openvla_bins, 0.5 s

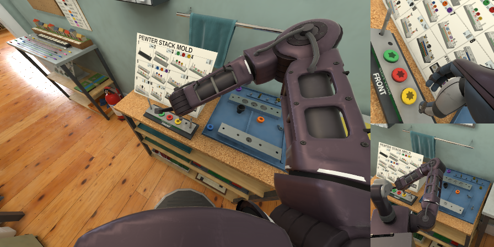R -18 -39 544, 0 57 82, 2 -82 57, 26, tips 13 19 104, 20 57 105, 6 57 105, -9 34 55, -18 33 50. Base. Camera 509, 0 -57 -82

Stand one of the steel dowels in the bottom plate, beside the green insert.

206 104 105 128 138 144 47 128 134 127 128 125 128 128 125 127 128 128 128 128 128 128 128 128 128
